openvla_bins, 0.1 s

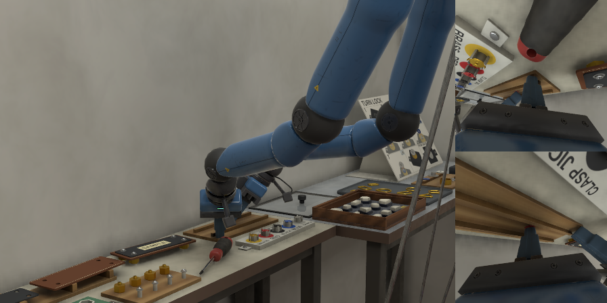R 5 172 1921, -58 81 7, 11 16 -98, 0. L -19 190 1816, -2 72 69, -100 1 -4, 0. Base. Camera 504, -1 -99 -16

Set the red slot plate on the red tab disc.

128 128 128 127 115 126 1 128 128 128 128 128 128 0 128 128 128
